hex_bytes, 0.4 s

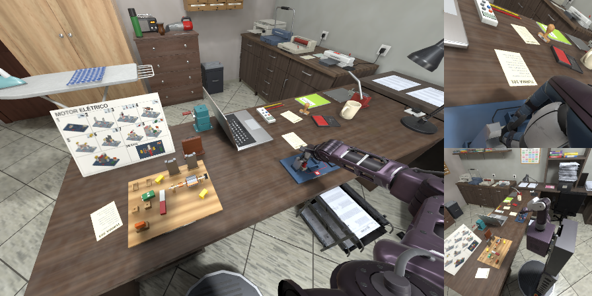R 367 554 467, -15 98 9, 41 -2 91, 1, tips 12 29 104, 13 48 105, 6 37 53, -9 36 47, -18 35 43. Base. Head -13 46. Camera 614, 0 72 70, 100 0 0

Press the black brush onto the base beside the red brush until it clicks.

8108047AA800800800E1D7D468C8767C198088E80080080D800800800800800800800800800800800
